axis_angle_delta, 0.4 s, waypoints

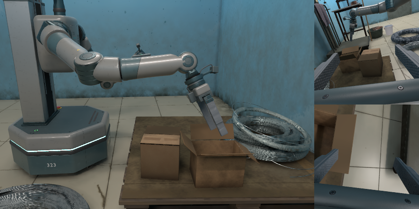R 742 -694 444, 41 -26 -87, -7 -96 26, 128. L 516 108 585, 5 -100 -8, -99 -4 -11, 128. Camera 455 -1465 772, 9 95 -29, 100 -9 0

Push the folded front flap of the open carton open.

right position: -3.1 0.9 5.4; rotation: 0.98 0.12 0.19 2.7
left position: 0.1 0.0 0.0
